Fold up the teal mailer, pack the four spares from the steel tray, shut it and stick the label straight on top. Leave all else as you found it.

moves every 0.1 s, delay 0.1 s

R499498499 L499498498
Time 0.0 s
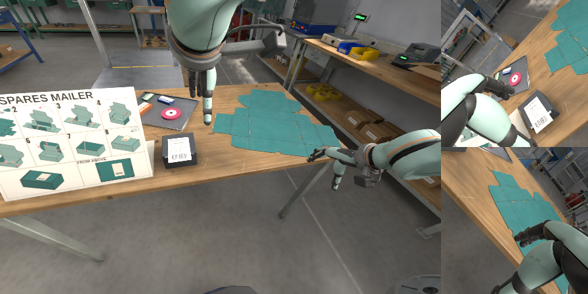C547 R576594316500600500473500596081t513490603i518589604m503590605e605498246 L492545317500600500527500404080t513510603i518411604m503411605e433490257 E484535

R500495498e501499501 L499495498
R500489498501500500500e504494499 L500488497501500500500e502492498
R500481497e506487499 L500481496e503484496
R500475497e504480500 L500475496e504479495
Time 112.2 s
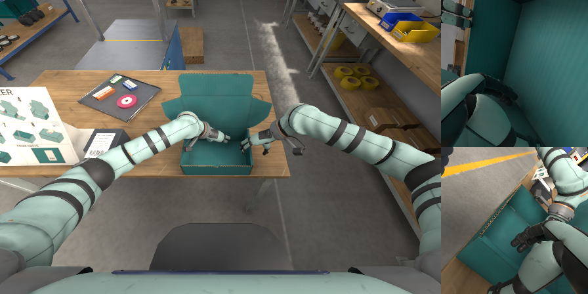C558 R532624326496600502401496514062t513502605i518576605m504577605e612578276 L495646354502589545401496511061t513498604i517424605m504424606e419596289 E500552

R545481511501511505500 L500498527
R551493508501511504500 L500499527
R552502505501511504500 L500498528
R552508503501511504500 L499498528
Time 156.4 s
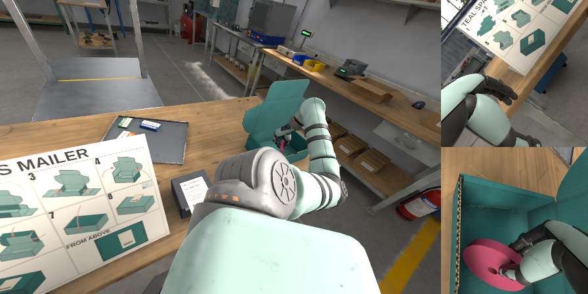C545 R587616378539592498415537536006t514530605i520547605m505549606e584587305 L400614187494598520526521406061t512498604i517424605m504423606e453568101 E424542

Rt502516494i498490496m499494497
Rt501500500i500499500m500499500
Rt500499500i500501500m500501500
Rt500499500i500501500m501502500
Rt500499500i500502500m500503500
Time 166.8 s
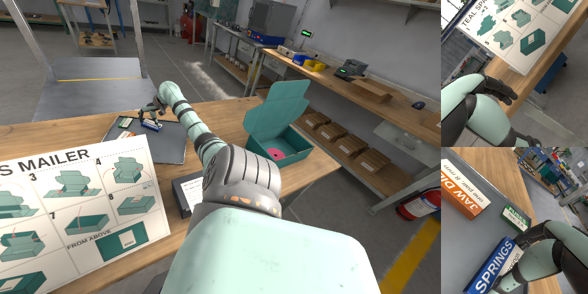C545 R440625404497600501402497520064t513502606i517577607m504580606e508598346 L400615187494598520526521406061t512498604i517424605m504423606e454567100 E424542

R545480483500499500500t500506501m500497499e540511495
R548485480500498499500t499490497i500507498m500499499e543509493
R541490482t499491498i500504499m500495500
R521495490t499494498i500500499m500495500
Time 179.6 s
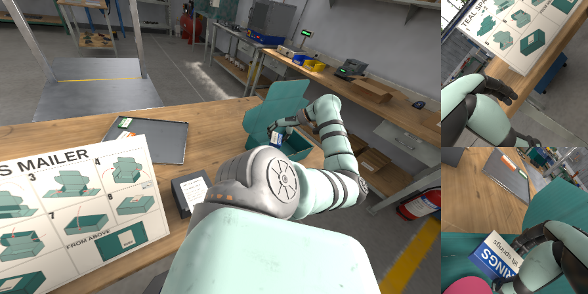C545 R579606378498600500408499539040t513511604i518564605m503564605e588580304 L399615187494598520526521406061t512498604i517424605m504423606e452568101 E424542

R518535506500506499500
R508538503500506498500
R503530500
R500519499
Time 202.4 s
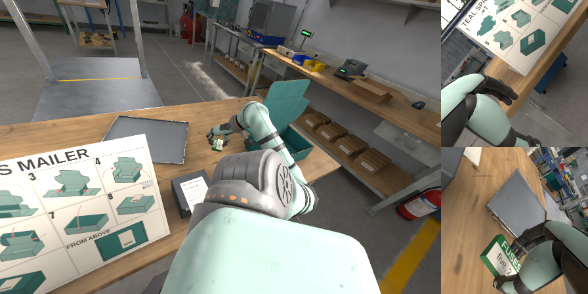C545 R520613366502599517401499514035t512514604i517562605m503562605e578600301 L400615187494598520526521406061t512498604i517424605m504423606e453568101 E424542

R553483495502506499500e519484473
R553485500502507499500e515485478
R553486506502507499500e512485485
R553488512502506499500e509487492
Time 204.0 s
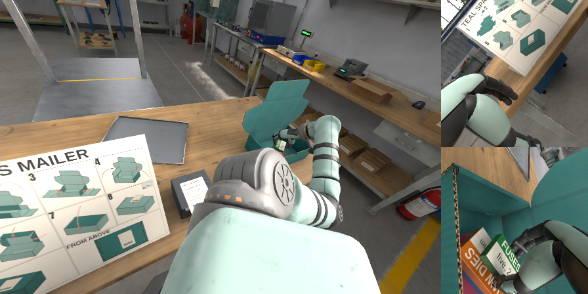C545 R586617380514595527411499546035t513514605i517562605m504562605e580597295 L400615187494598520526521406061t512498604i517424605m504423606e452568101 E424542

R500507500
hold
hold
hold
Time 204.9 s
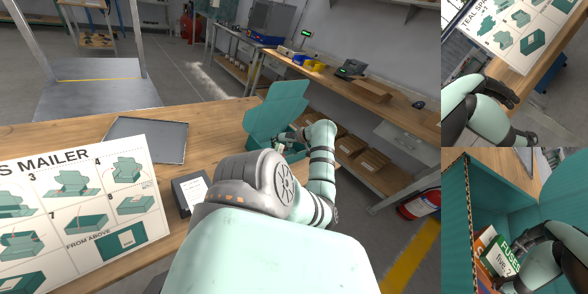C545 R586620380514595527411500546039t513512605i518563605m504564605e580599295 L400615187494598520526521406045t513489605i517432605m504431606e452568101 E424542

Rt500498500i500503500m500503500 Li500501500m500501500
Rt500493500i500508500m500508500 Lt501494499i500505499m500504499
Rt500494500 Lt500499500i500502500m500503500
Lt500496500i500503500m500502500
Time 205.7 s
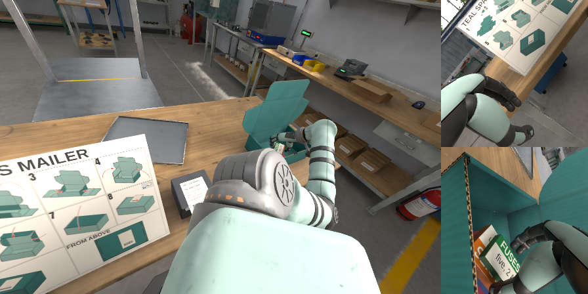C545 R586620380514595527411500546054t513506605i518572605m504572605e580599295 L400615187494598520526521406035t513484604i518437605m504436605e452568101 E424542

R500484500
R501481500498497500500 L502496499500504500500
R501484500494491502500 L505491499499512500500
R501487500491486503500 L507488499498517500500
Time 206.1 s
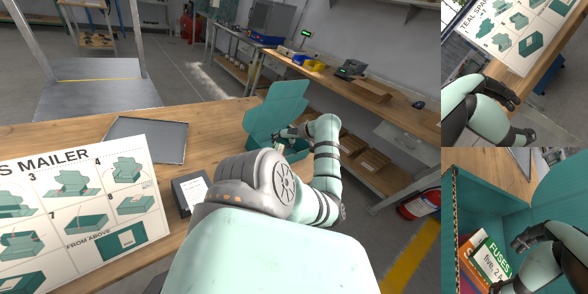C545 R586614380511596524409501540054t513506605i518572605m504572605e584592297 L401613187496598520518520404038t513486604i517435605m504436605e452568101 E424542

R500488500490485502500 L508488499497519500500
R499489500490485502500e506474522 L508488498497519500500
R498490498490485502500 L507487498498519500500
R496491497490485503500 L507487498498518499500
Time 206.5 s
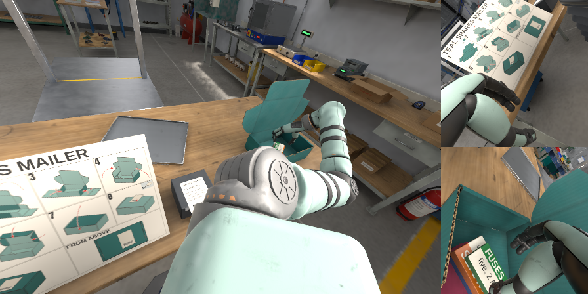C545 R585609379504599511402502518054t513506605i518572605m504572605e587579306 L404608186501599517489517402038t513486604i517435605m504436605e448567103 E424542

R495493495490485503500 L508488498497518499500
R496496496492489502500 L506491498498514500500
L503495499499507500500
R500498499499499500500
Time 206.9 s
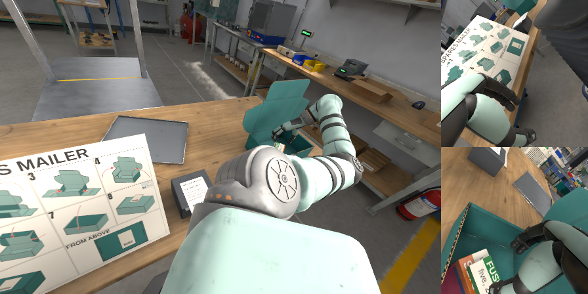C545 R583608378499600500400499502054t513506605i518572605m504572605e587572312 L407604185504599513470514406038t513486604i517435605m504436605e444566105 E424542

hold
hold
R500497499e502496499 L500496499
R500491500e507482496 L500488500e502493501
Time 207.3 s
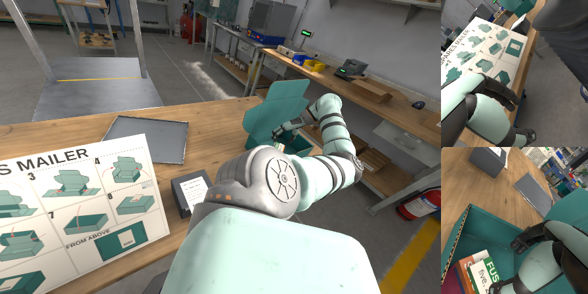C545 R583608377500600500400500502054t513506605i518572605m504572605e588572312 L407604185504599513470514406038t513486604i517435605m504436605e444566105 E424542

R501483500e511469496 L501480500e503487501
R502476499501500501500e512465496 L502475499500500501500e503482501
R501472499e510465496 L501473499e502481501
R500477499500500500500e508473498 L500478499e502484502
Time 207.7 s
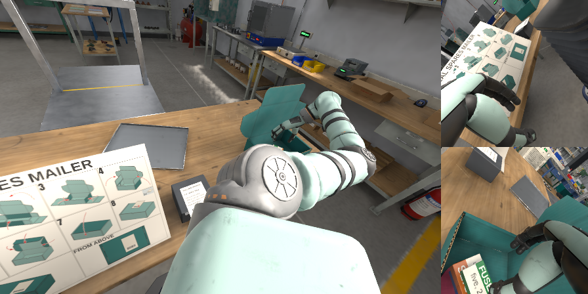C544 R578607379499600500400499501054t513506605i518572605m504572605e587566311 L402602186503599513470514406038t513486604i517435605m504436605e440567107 E424542

R499481500e507477499 L499482500e502485502
R499480500e507476499 L499482500e502483502
R500481500e506477499 L500484500e502485503
R500487500e505482499 L500490499500500499500e502489503
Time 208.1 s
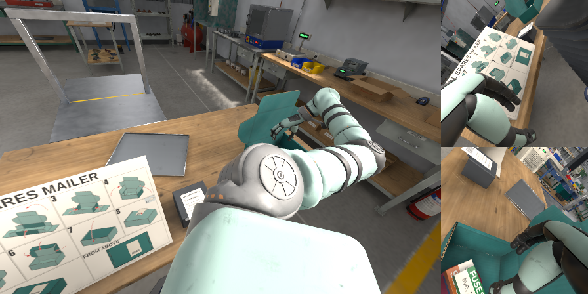C544 R574608380499600500400499501054t513506605i518572605m504572605e585565312 L398604187503599513470514406038t513486604i517435605m504436605e437570109 E424542

R500495499500500499500 L499497499
hold
hold
L499498500
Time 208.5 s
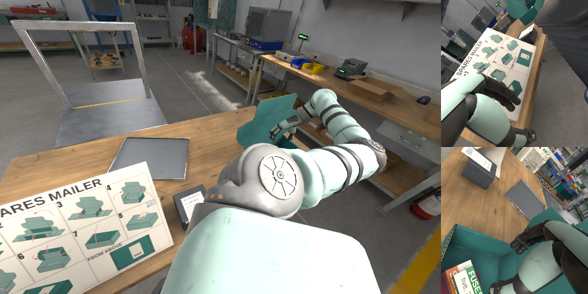C544 R572610380500600500400500501054t513506605i518572605m504572605e585565312 L396607188504599513470514406038t513486604i517435605m504436605e435571110 E424542

hold
R499498500
R498498500
R497498499 B499499499
R495498499500499500500 B498498497
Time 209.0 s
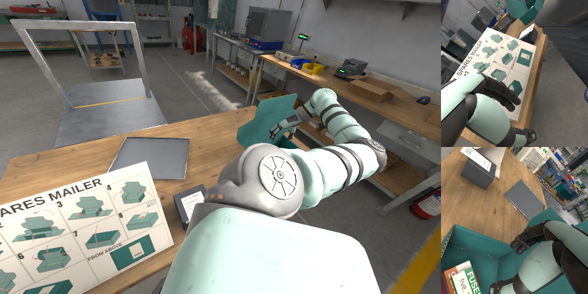C544 R572610380500600500400500501054t513506605i518572605m504572605e585565312 L396607188504599513470514406038t513486604i517435605m504436605e436571110 E424542

R494499499 B497497497
R493499499 B497496496
R492499499500499501500 B497496495
R489499499 B496496495
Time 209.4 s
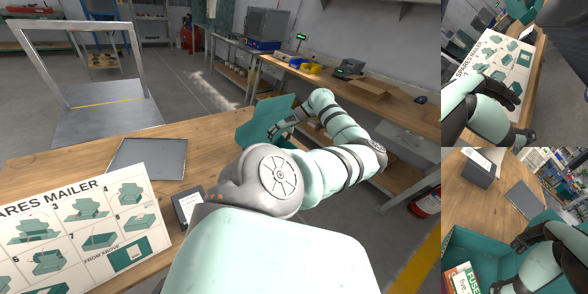C544 R569610380500600500400500500054t513506605i518572605m504572605e585566312 L396607188504599513470514406038t513486604i517435605m504436605e436571110 E424542

R487498498500499500500 B495495495
R487498498500499500500 B495494494
R486499498500498500500 B494493492
R484499498 B494493492
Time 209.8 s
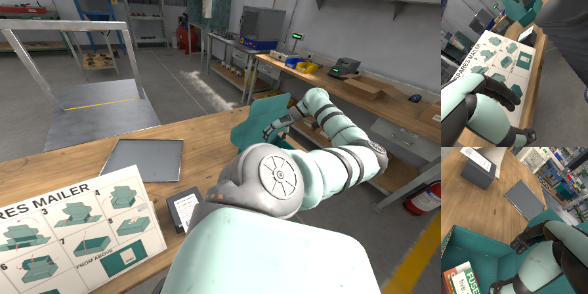C544 R563610380500600500400500498054t513506605i518572605m504572605e586566311 L396607188504599513470514406038t513486604i517435605m504436605e436571111 E424542

R483499498500499500500 B493493492
R481498496500498500500 B493492491
R480498496500498501500 B493491490
R479499496500498501500 B492491490
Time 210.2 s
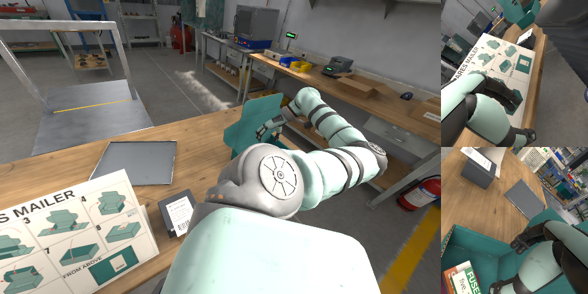C544 R555610378500600500400500495054t513506605i518572605m504572605e586567311 L396607188504599513470514406038t513486604i517435605m504436605e436571111 E424542

R478499496500498501500 B491491489
R478499495500497500500 B491490488
R477498495 B491489488
R476498495500498501500 B490489488
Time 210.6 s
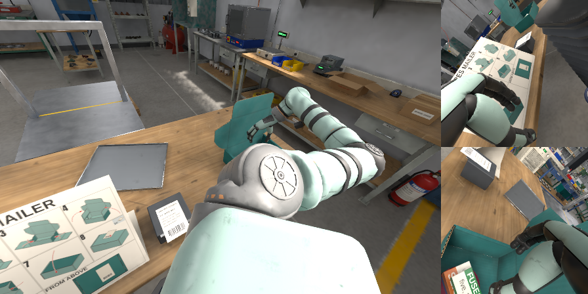C544 R545610377501600500400501492054t513506605i518572605m504572605e586568312 L396607188504599513470514406038t513486604i517435605m504436605e436571111 E424542

R475499495500497501500 B490489488
R474499494500497501500 B490489487
R473498493499497500500 B489489487
R473498493500497500500 B489488487
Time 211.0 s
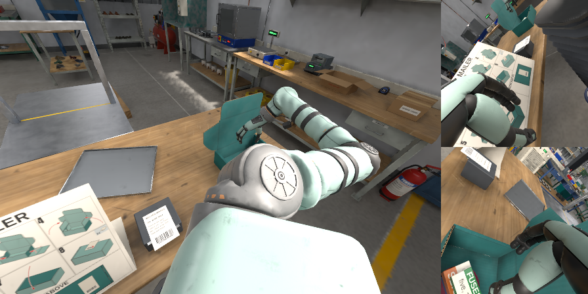C544 R533610374500600500401500488054t513506605i518572605m504572605e585569314 L396607188504599513470514406038t513486604i517435605m504436605e436571111 E424542

R474499492500498501500 B489488486
R473499492500498501500 B489488486
R472498492500497500500 B489487486
R472499492500497500500 B489487486
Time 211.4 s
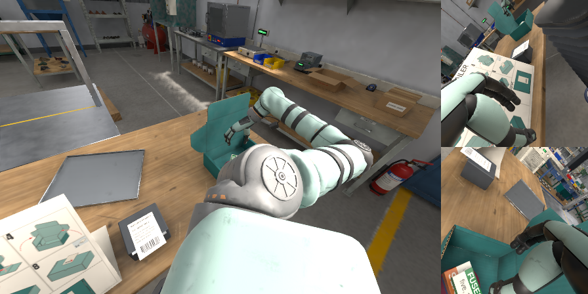C544 R521610371500600500401500484054t513506605i518572605m504572605e583569317 L396607188504599513470514406038t513486604i517435605m504436605e436571111 E424542

R472499491500497501500 B489488485
R472498490500497501500 B489488485
R473498490500497500500 B488487486
R473498490500497500500 B488487486
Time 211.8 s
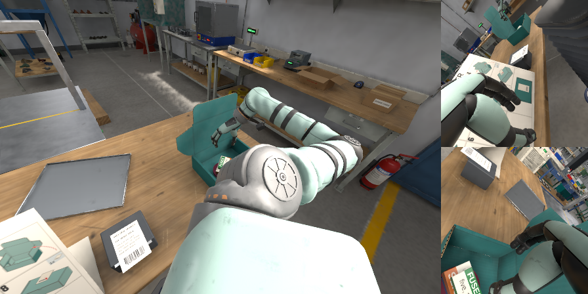C544 R508610367500600500402500480054t513506605i518572605m504572605e580570322 L396607188504599513470514406038t513486604i517435605m504436605e436571111 E424542

R474499490500497501500 B489488486
R473499489500497501500 B489488486
R472498489500497501500 B489488486
R474498489500498500500 B489488486
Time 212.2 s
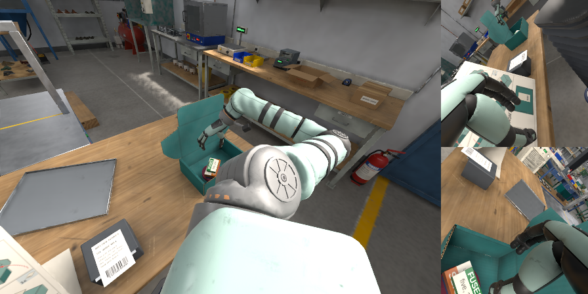C544 R496610363500600500403500475054t513506605i518572605m504572605e576570328 L396607188504599513470514406038t513486604i517435605m504436605e436571111 E424542

R475498489500498500500 B489488487
R476498489500497501500 B490488487
R477498489500497501500 B490489487
R477499489499498500500 B490489487
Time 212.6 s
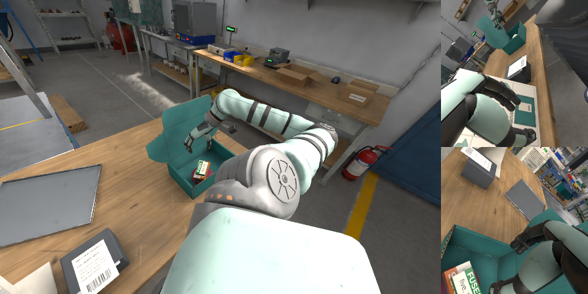C544 R484610358500600500404500471054t513506605i518572605m504572605e571570335 L396606188504599513470514406038t513486604i517435605m504436605e436571111 E424542

R478498489500498500500e486502513 B490489488
R479498489500497501500 B491490488
R480498489500497501500 B491490489
R481498489 B492490490
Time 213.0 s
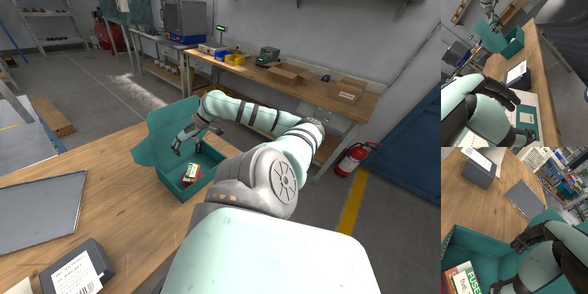C544 R475610353500600500405500467054t513506605i518572605m504572605e564570341 L396606188504599513470514406038t513486604i517435605m504436605e436571110 E424542

R483498490500498500500 B492491490
R483498491500498501500 B492492490
R484498491500498501500 B493492491
R486498491 B494493492
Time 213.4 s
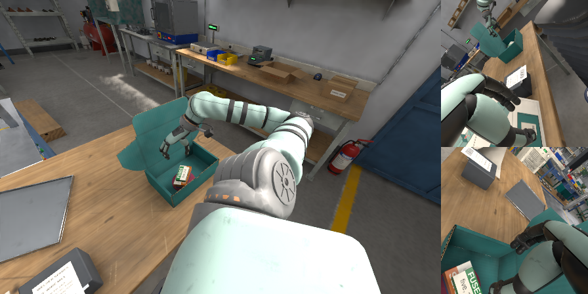C544 R466610349500600500406500465054t513506605i518572605m504572605e558568345 L396606187504599513470514406038t513486604i517435605m504436605e436571110 E424542

R487499492500499500500 B494493492
R487498492500498500500 B494493492
R489498493 B495494493
R491499494500499501500 B495495495
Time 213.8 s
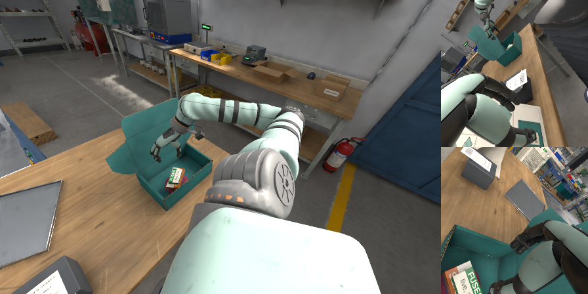C544 R460610346500600500407500462054t513506605i518572605m504572605e553567349 L397606188504599513470514406038t513486604i517435605m504436605e436571110 E424542

R492498494 B496496495
R494498495500499500500 B497497496
R495498495 B497497497
R495498496 B498497497
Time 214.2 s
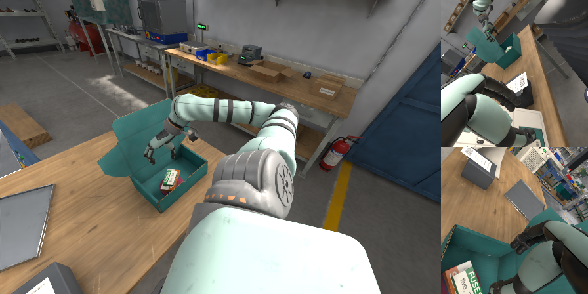C544 R457610344500600500408500461054t513506605i518572605m504572605e549566351 L396606188504599513470514406038t513486604i517435605m504436605e436571110 E424542

R498498498 B499498498
R499498499 B499499499
R499498498
R499498498 B499500499
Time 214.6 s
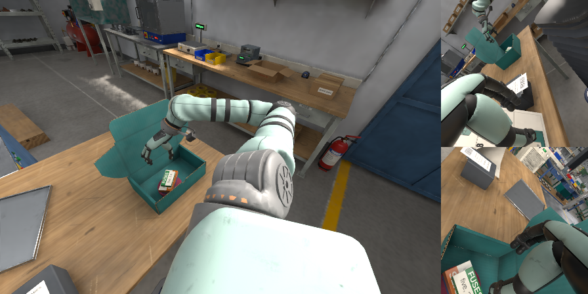C544 R455610343500600500408500461054t513506605i518572605m504572605e548565351 L397606187504599513470514406038t513486604i517435605m504436605e436571110 E424542

R498498498500499500500 B499499499
R498499498 B500498498
R497499497 B500497497
R496499496500499501500 B499496497
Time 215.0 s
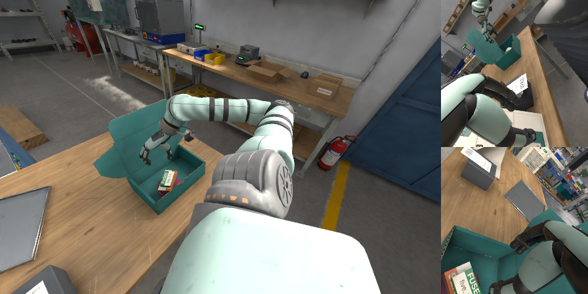C544 R454610343500600500408500460054t513506605i518572605m504572605e547565353 L396606188504599513470514406038t513486604i517435605m504436605e436571110 E424542

R496499495 B498495496
R495498493500499500500 B498495495
R494498491500499500500 B498494495
R492499490500499500500 B498493494
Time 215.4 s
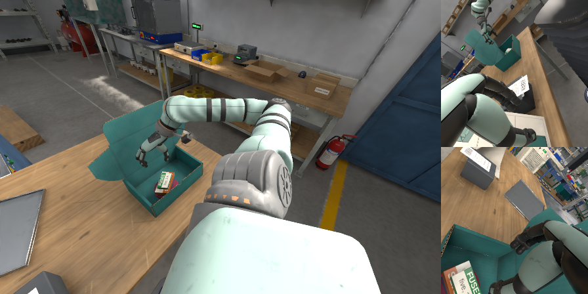C544 R451610340500600500409500459054t513506605i518572605m504572605e544563354 L397606187504599513470514406038t513486604i517435605m504436605e436571110 E424542

R490499490500498500500 B498492493
R490499490 B497491493
R490498489500499501500 B497491492
R490498487500498501500 B497490491
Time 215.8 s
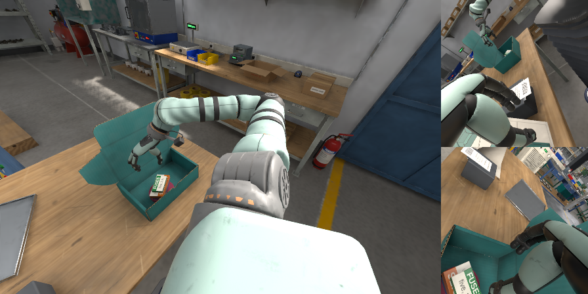C544 R447610336500600500410500457054t513506605i518572605m504572605e539561356 L397607188504599513470514406038t513486604i517435605m504436605e436571110 E424542

R489498485 B497489491
R488499486500498500500 B496489490
R487499485499497500500 B496489489
R486498483 B496488489
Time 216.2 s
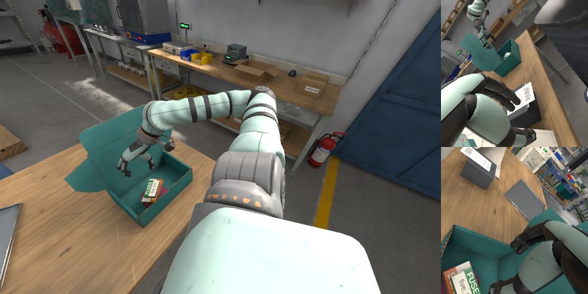C544 R441610329501600500411501454054t513506605i518572605m504572605e531557359 L397606187504599513470514406038t513486604i517435605m504436605e436571111 E424542

R486498483500498501500 B496487489
R486498483500498501500 B496486488
R486499482500498501500 B496486488
R485499481500497501500 B495486488
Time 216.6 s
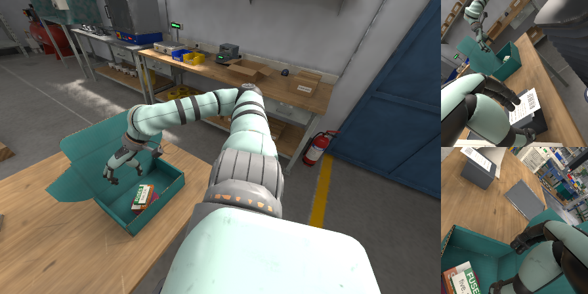C544 R434610322500600500413500452054t513506605i518572605m504572605e521560361 L397606188504599513470514406038t513486604i517435605m504436605e436571111 E424542

R485498480499497500500 B495485487
R485497478499497500500 B495485486
R484498479500497501500 B495485486
R484499478500497501500 B495484487
